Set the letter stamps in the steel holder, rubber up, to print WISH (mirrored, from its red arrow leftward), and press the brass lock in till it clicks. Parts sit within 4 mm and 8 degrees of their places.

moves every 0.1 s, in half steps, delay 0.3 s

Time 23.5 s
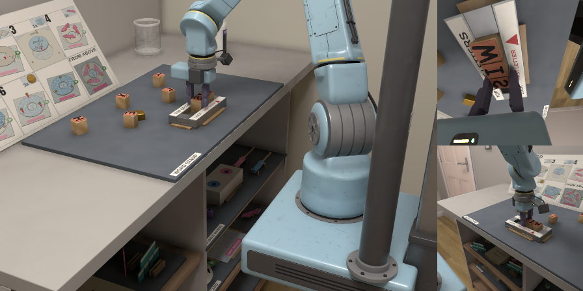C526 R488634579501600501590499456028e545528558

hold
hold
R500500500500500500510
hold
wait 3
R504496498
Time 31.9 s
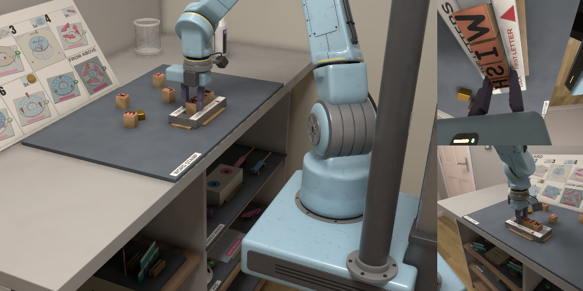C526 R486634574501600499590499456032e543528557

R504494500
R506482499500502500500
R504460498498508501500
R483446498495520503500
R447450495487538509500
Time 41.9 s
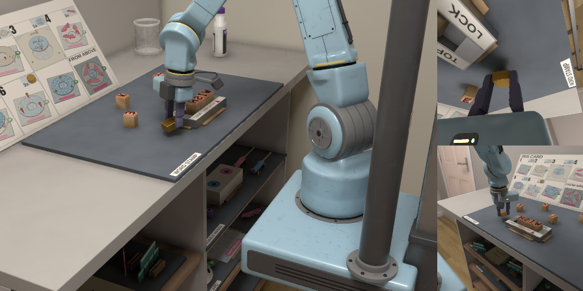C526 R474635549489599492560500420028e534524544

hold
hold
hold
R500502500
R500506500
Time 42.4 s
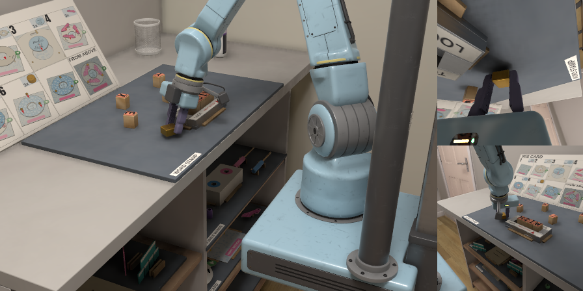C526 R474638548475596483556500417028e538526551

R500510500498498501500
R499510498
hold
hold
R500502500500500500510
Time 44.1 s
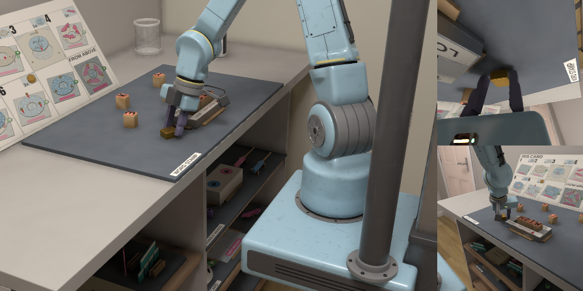C526 R475639547476596484556500417037e537526551

R496490497531500456500e443512472
R495492498532500455500e434516475
R494492497534500454500e428524478
R494490497533500452500
R494490497531500453500
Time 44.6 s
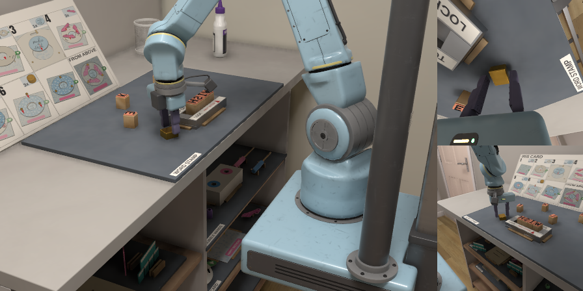C526 R473636546510599506556500417037e526526541

R495492496531500453500
R496494497529498457500
R496494497525498461500
R499494498520500471500
R498498496514500479500
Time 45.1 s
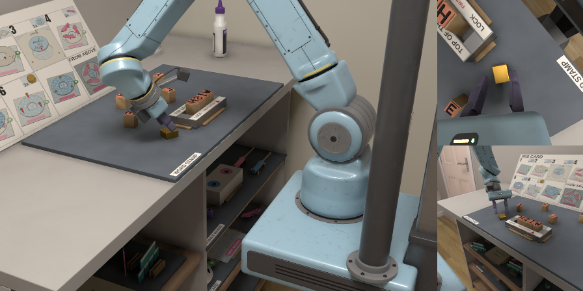C526 R472633545550580534555501417037e506534535

R499498498508500489500
R500500500
R501500502
hold
R500502500
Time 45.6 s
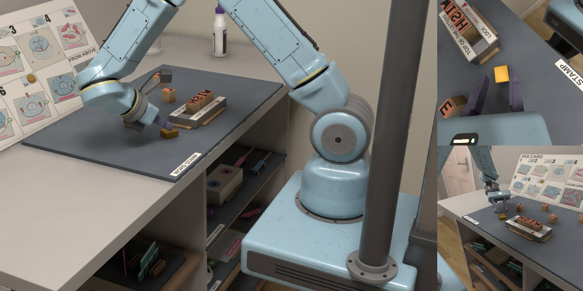C526 R471632545564563544556501417037e494542530

R500512500499498498500
R499524503
R499528503
R499524503500500500463
R498514501
R498504501
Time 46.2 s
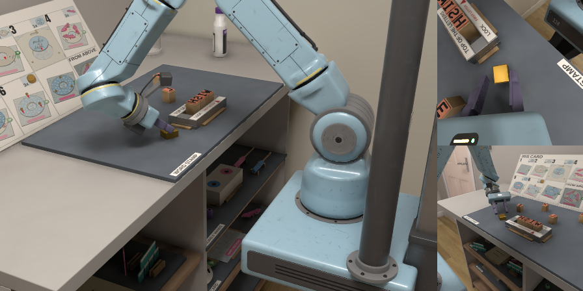C526 R471635545564563544557500418037e493543530

R498500501
hold
hold
hold
hold
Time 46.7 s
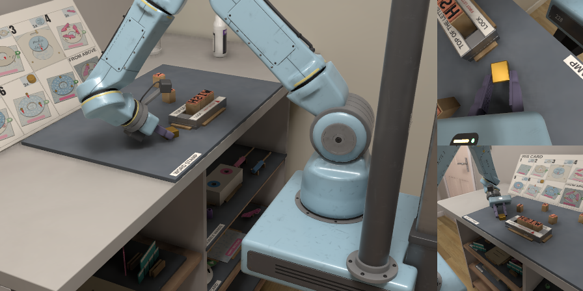C526 R471638546564563544557500418029e491545531

hold
R500496500498510505500
R498492501494520510500
R496486502491532516500
R496482502489540522500
R495478503489546526500
R496478505491550530500
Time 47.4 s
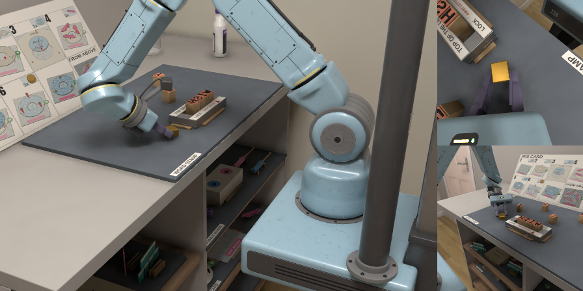C526 R470637546565567536548500412028e492544533

R497478506496552530500
R499478510498552530500
R498480513501552531500
R499482514503552530500
R501482515506552531500
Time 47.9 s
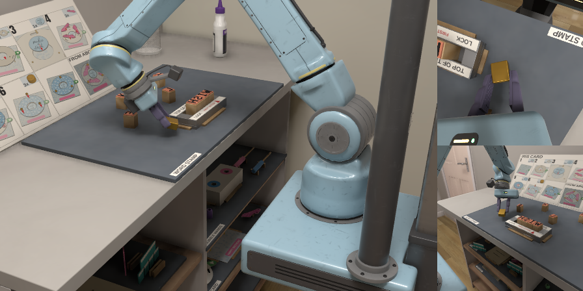C526 R469632547555583505509501400028e503537540

R502484517509552529500
R503484519514552529500
R503488521515550528500
R505488522517550527500
R506490524520552523500
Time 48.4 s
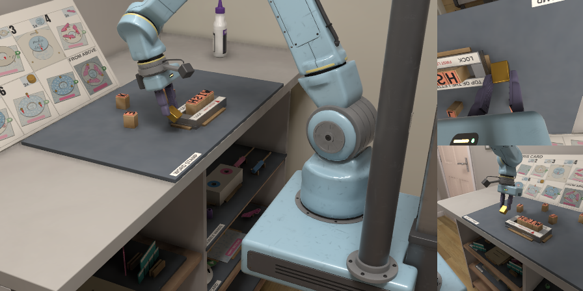C526 R469627550526596489460500408028e518529539

R507492521522552520500
R507494521524552519500
R507496521526550518500
R507496521527550515500
R507498521526548511500
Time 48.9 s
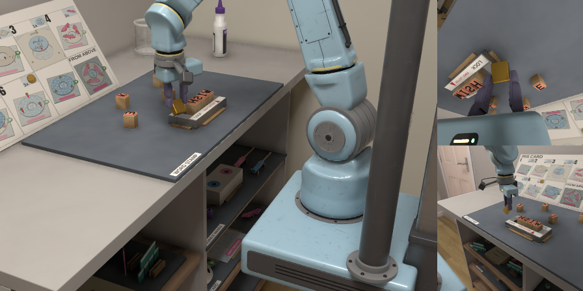C526 R471625557500600500422500438028e529523532

R507500521527548508500
R507502521528548505500
R507502521529548502500
R509504520530548500500e467508490
R510504522530550497500e457514492
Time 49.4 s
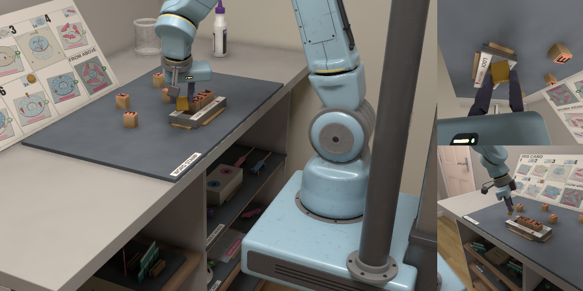C526 R473624563494595530401499484028e531521524

R508506523529550495500
R507508517527544495500
R507508512522536495500
R505506509515526494500
R502506504509516495500
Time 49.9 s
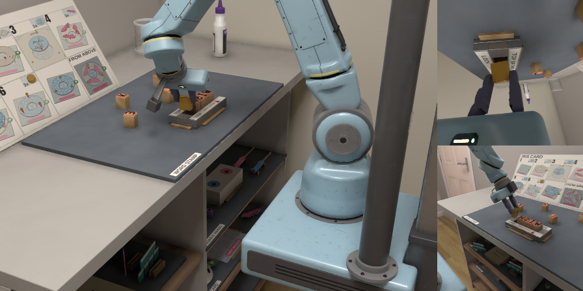C526 R475625569512585552403499524028e521524520

R501502502
R500500500500502500500
hold
R500500500
R503502501
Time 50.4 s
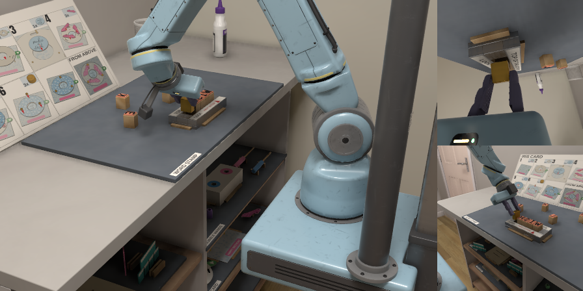C526 R476627571527577558410499544028e512528519

R503504505502500499500
R504504507
R503504505
R502506504
R500508500
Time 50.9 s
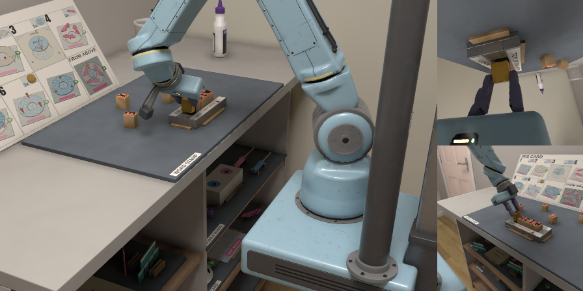C526 R477628571528577558410499545028e512528519

R499510498
R500510500
R500512500
R500512500
R499510498
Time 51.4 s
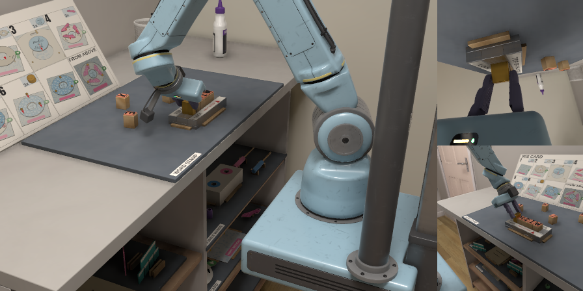C526 R477630572528576558410499545028e510529519

R500510500
hold
R500506500
hold
hold
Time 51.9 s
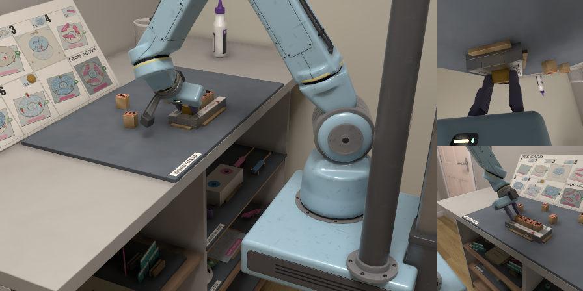C526 R477632572528576558410499544028e508530519

R500508500
R500510500
R500512500
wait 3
R499504498
R499502498499500503510
R499500498499500503509
hold
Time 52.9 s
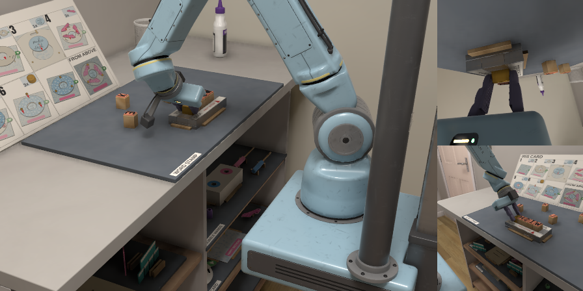C526 R477633572528576559410499545028e507530519

R500500500500500500500
R500500500
R498496501
R495490503498500501500
R497474504489500506500
R502458504476500511500
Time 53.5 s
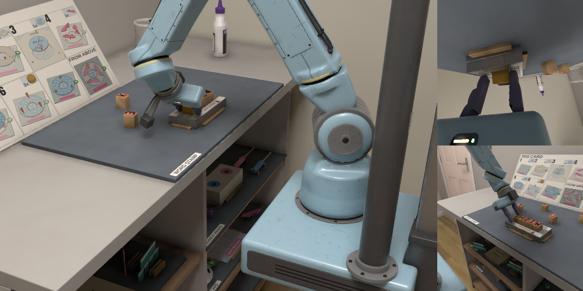C526 R477633572528576559410498544037e508530519

R511440503466500517500
R514428504459502520523
R514422504456502520500
R514422504456500520500
R514430504459498520500
